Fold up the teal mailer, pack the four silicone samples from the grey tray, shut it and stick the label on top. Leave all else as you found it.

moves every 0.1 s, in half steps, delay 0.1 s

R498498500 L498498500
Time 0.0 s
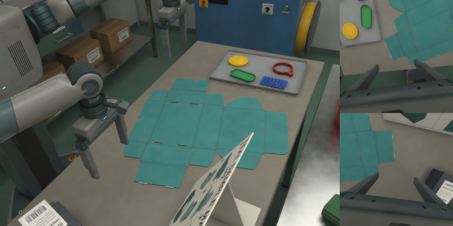C539 R444659395500600500454500411128e368601359 L493643520500600500454500411128e453589595

B503500506
B510499520
B520498539
R502502500 L502502500 B528498554
B532498560
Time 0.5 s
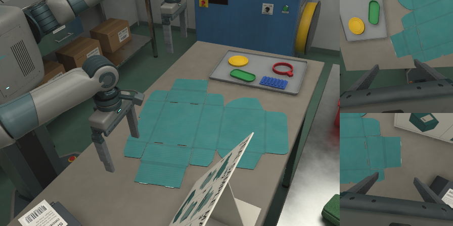C539 R456658403500600500461500408128e379601360 L495642531500600500461500408128e451589600

B530498557
B524498547
B514499530
hold
hold
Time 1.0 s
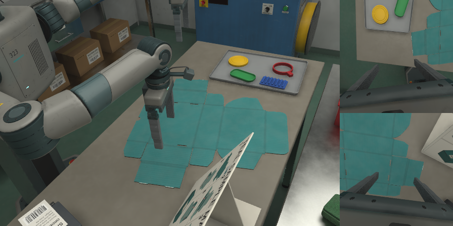C539 R483659421499600500476500403128e416601367 L500643554500600499476499403128e443589617

hold
hold
hold
hold
hold
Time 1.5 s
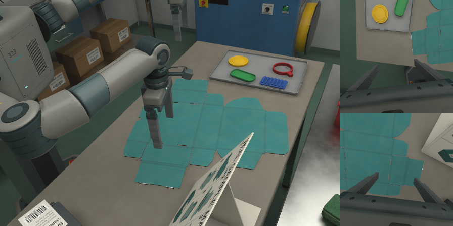C539 R482659421500600500476500403128e416601368 L500643554500600500476500403128e443589617

hold
hold
hold
hold
R487504479502500500493 L497506472500500500496
R474510459504500498482 L497512444498500500489
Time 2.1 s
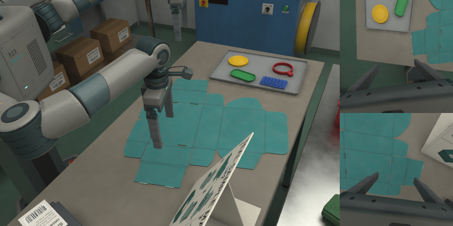C539 R482659421500600500476500403128e416601368 L500643554500600500476500403128e443589617

R460518430506500498500 L495522408
R452526413506500498488 L496526384496500500493
R456542414508500498500 L495534370e552504421
R466558424508500498495 L497540370494500502493e550506419
R483564451 L498552376
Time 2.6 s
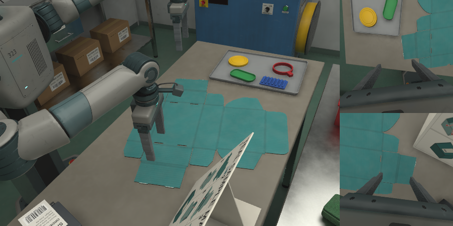C539 R475663408501600504476504403098e405605356 L499648536500600498476498403110e451589607

R497556474 L502564388494500502493
R502536494 L504588414
R502516500 L509604444494500500497
L509600472
L507580490e511540489
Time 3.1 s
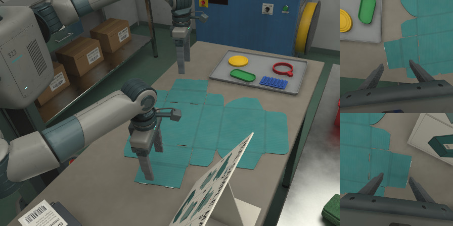C539 R473674401501600506476506403093e401611352 L500663514498600495476495403093e459595592

L502546498
hold
hold
hold
L498498500
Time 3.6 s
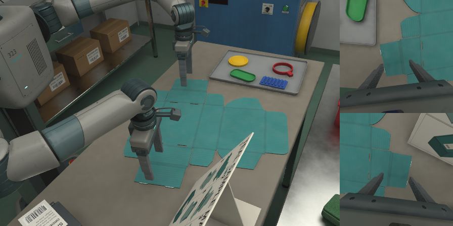C539 R473674401501600506476506403093e400611352 L501674513499600494476494403093e460600591

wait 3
R498496502 L498496500
hold
hold
R507516490 L509516513
R515536481500500498500 L519536521
R515550481 L519552521
R511550489 L511552513
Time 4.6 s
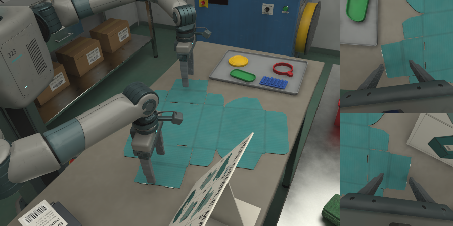C539 R475677400502600506476506403093e401612352 L503677515499600494476494403093e460602591

R502534496 L502534506502500500500
R500516502 L498516500
R499504510 L495502490
R501502520 L493502482
R501502520 L493500480
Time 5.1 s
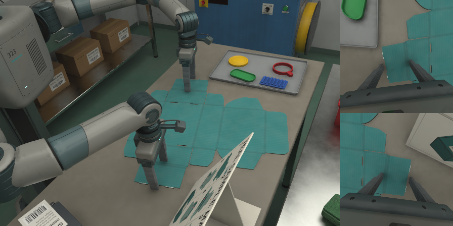C539 R476682400502600505476506403094e401615352 L504682515499600496476496403094e461605590

R501500516
R500490508 L497488490
R500476508 L496474492
R501456512 L495456488
R501444518 L493442484
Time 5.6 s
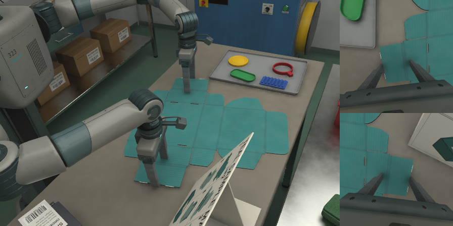C539 R476680401502600505476505403094e402614353 L504680513499600496476496403094e461604589

R503438528 L489438473e503470484
R506438538 L488438463e505470476
R510444545 L486444455e508470468
R510452545 L486454455
R505466524 L493464474
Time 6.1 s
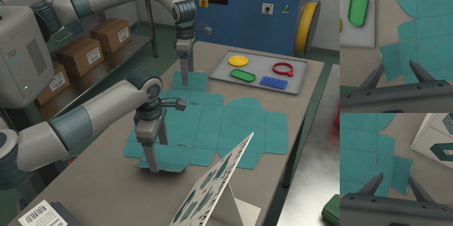C539 R478668407502600505476505403094e406608356 L502668508499600496476496403094e462597585

R498478500 L498478500
R492504470 L506502530
R484530453 L507530548
R484556455e475528477 L507556548
R490568465e483530483 L506568536e497530518
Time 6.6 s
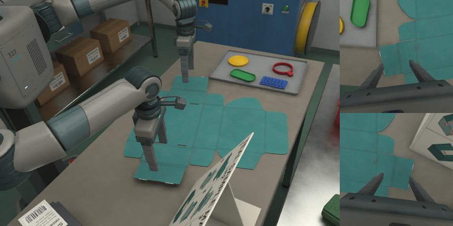C539 R477669403502600506476506403093e404609355 L503669511498600495476495403093e461597587

R495554480 L503552520e500526508
L501528510
hold
hold
hold
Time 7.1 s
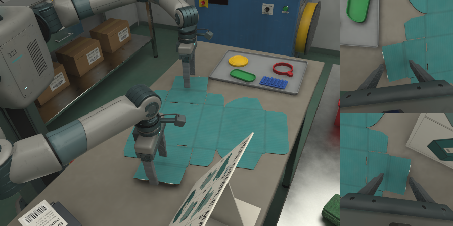C539 R476677399502600506476506403093e401612352 L504677515498600495476494403093e461602591

hold
R500514504 L498514496
R500524508 L497524490
R501508516 L493506482
R503476524 L491474474
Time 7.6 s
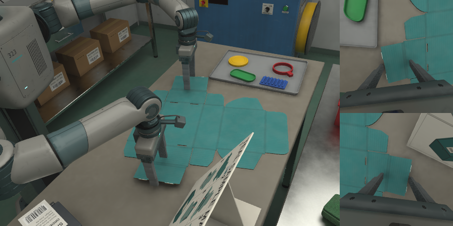C539 R476680400502600506476506403093e401613352 L504680514498600495476495403093e461603590

R506448534 L490448467
R508440544 L486440459
R509450557 L485450447
R513466565502500500500 L483468439
R515492565496500502500 L483492437502500500500e517488441
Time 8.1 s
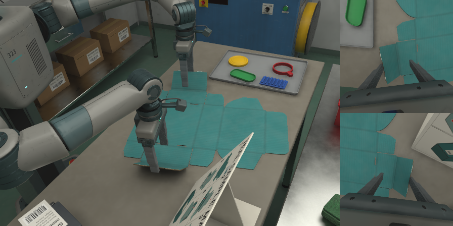C539 R478670407502600505476505403094e405609356 L502670507499600496476496403094e462599585

R513508557492500502500 L485510443508500498500
R506518532492500502500 L490518469508500496500
R496516500496500502460 L496518500504500498460
R490510467498500500460 L504510534502500500460
R484502453500500500464 L507504548500500500460
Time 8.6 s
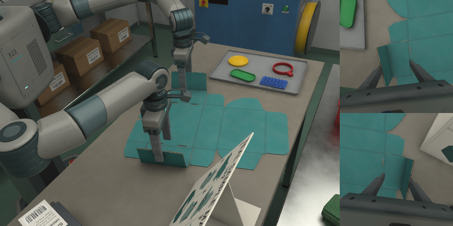C539 R480672414500600500476500403067e412609362 L501672500500600501476501403079e465597576

R488500461 L506500540500500500483
L503498522
R496498494
R498498500500500498460 L500498502500500500460
R498498500500500498460 L498498500500500500460
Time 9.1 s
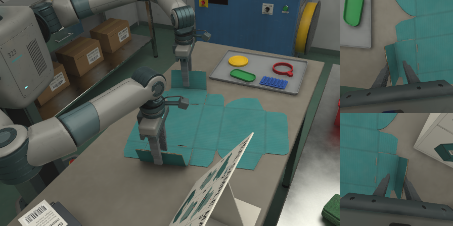C539 R478673408500600500476500403032e408609359 L502673506500600501476501403033e463598582

R498498502500500500483 L498498500500500500483
hold
hold
hold
R498496502 L498496500
R500482502500500500500 L498484498
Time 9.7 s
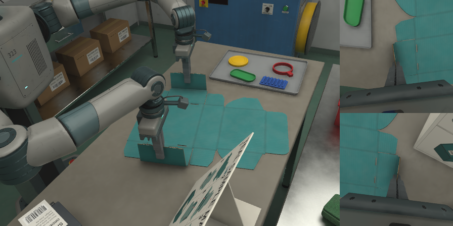C539 R478672408500600500476500403002e408609358 L502672506500600501476500403002e464598582

R500466506 L496466494
R501446514 L495448486
R503436526 L491436476
R508428544 L486428457e504464462
R513428561 L483426441e507462446
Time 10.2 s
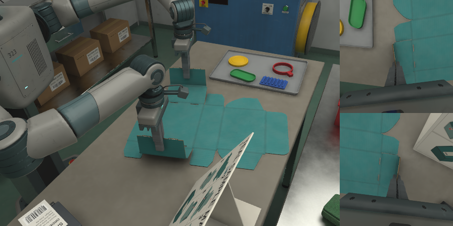C539 R479664410500600500476500403002e409606360 L501664504500600501476501403002e464595580

R518436579 L478436421e507464434
R519450593 L477450407e510472420
R521470599 L473472398e510484416
R521490599 L473494398e510498416
R519506587 L477512411e510508424
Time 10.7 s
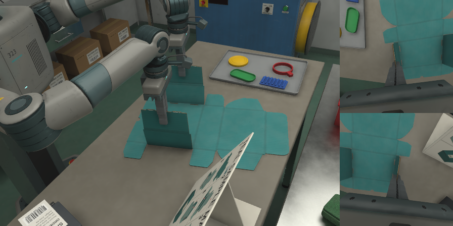C539 R483653427500600499476499403002e418598371 L497653487500600502477502403002e465587566

R516516573 L480522429
R510514547 L486522455
R505508526 L491516478
hold
R498496500 L498498502
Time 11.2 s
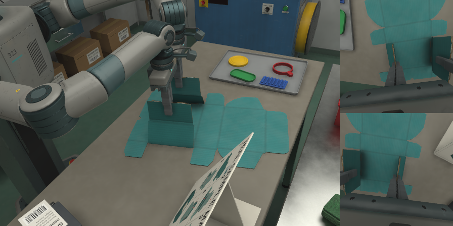C539 R486656439500600499476499403002e424599380 L495656475500600501477501403002e466588555

R491486474 L503488526
R485478445 L511480555
R478482417 L518482585
R473494400500502500540 L523496601500500500540
R472514390500502500540 L526518616500500500540e489516590
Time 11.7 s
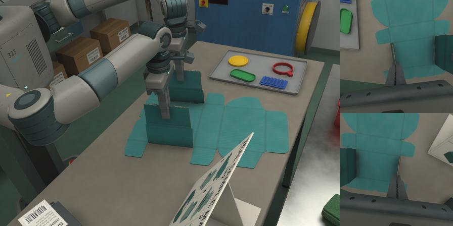C539 R483653429501600500476500403002e421598375 L497653484500600500476500403002e466587561

R478530389500500500540e448518431 L532536614500500500540e487524587
R517530409502500500530 L556532575498500500525e496524542
R561522439 L583520526
R596514461502500500500 L605512489498500500500
R610514470502500498489 L611514478498500500489
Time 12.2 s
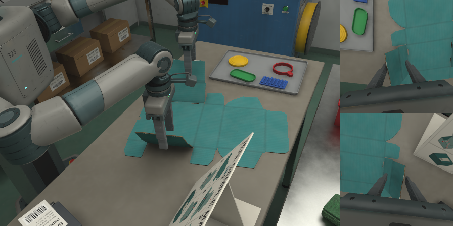C539 R486658411500600502476502403065e413601364 L508658500499600499476499403066e464591575

R602528467504500498500 L605528483496500500500
R584544464504500496460 L590546495496500498460
R552570461502500496460 L565570511496500498460e510550460
R524584461502500496476 L541584524496500498475e507550488
R505566472 L519566523
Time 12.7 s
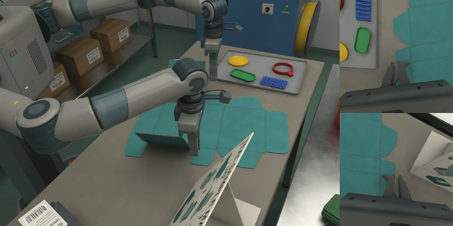C539 R505667403501600505476505403012e422605375 L528667498498600496476496403012e468598561

R499536484 L505536514
hold
hold
R498498502
hold
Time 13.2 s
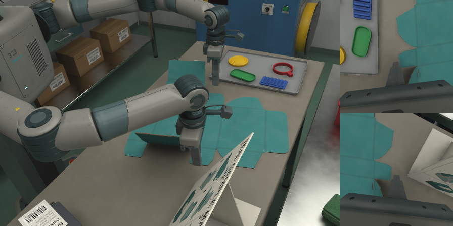C539 R505674400502600505476505403000e421610374 L530674500499600496476495403000e468603562

hold
hold
hold
R500522506 L500522506498500500500
R501546510 L501544510
R501558510 L501556510
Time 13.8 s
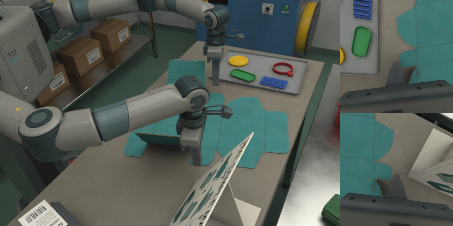C539 R505676400502600505476505403000e421610374 L530676501499600495476495403000e468603562

R500546508 L500544504
R501524514 L495524490
R501508522500500500500 L491506478
R503502522 L491502478
R501500516 L495500486
